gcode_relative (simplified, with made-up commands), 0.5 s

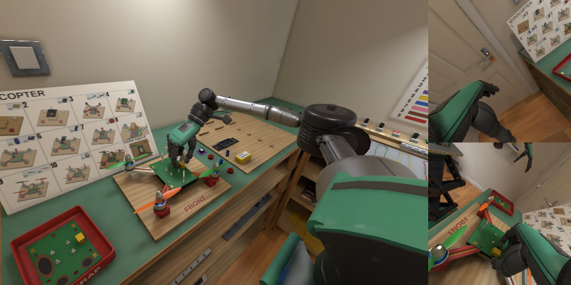R 498 -343 936, -1 7 -100, 4 100 7, 14, tips 15 27 124, 15 68 125, 6 44 72, -10 40 65, -21 39 58. L 432 286 1086, 1 0 -100, -100 1 -1, 96, tips 15 12 123, 21 -106 124, 4 -106 125, -13 -107 122, -28 -104 102. Base. Head -46 26. Camera 128 -66 1303, 56 -64 -52, -71 -70 10

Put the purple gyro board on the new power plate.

T1 G91 G1 X9.3 Y-19.6 Z54.9 A-0.8 B0.0 C-10.2 S14.2
T1 M100 (middle) 0.1 -0.1 1.2
